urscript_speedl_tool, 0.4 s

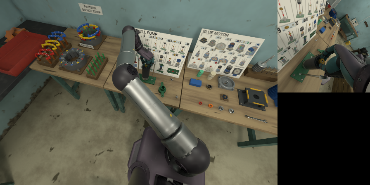R 55 605 555, -3 99 -14, 98 0 -20, 16, tips 14 30 124, 24 62 125, 6 61 125, -10 43 56, -22 42 51. Base. Head 17 61. Camera 778, 0 88 48, 100 0 0

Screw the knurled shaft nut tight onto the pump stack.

speedl(in_tool([0.000, 0.000, 0.000, -0.03, 0.00, -0.38]), a=5)
rq_move(203)
set_thumb([-0.005, -0.032, 0.008])
set_index([-0.001, 0.018, 0.004])
set_middle([0.000, 0.019, 0.006])
set_ring([0.000, 0.000, 0.000])
set_little([-0.001, 0.000, 0.003])
set_base([0.000, 0.000, 0.000])
set_head([0.00, 0.00])
